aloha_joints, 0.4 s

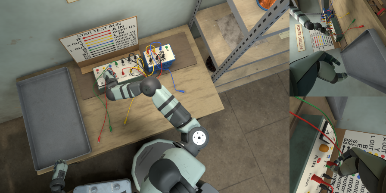R joints 103 13 43 76 58 33 -49, 642 -258 968, 12 -70 -70, 99 17 1, 2, tips 15 29 104, 13 50 106, 6 38 53, -8 36 47. L joints 156 44 -17 120 -25 -3 -132, 505 303 1076, 70 14 -70, -19 98 0, 17, tips 13 -19 105, 13 -60 105, 6 -37 62, -8 -34 56. Torso joints 813. Base. Camera 201 -23 2268, 15 -18 -97, -77 -63 0
[2.731, 0.762, -0.298, 2.100, -0.432, -0.057, -2.296, 0.21, 0.013, -0.019, 0.105, 0.013, -0.060, 0.105, 0.006, -0.037, 0.062, -0.008, -0.034, 0.056, 1.798, 0.226, 0.755, 1.321, 1.021, 0.580, -0.851, 0.02, 0.015, 0.029, 0.104, 0.013, 0.050, 0.106, 0.006, 0.038, 0.053, -0.008, 0.036, 0.047, 0.813, 0.000, 0.000, 0.000]

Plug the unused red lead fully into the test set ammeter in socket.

[2.731, 0.762, -0.298, 2.100, -0.432, -0.057, -2.296, 0.22, 0.013, -0.018, 0.105, 0.013, -0.060, 0.105, 0.006, -0.037, 0.062, -0.008, -0.034, 0.056, 1.791, 0.225, 0.751, 1.323, 1.017, 0.585, -0.846, 0.00, 0.015, 0.038, 0.101, 0.014, 0.041, 0.102, 0.006, 0.038, 0.053, -0.008, 0.036, 0.047, 0.813, 0.000, 0.000, 0.000]
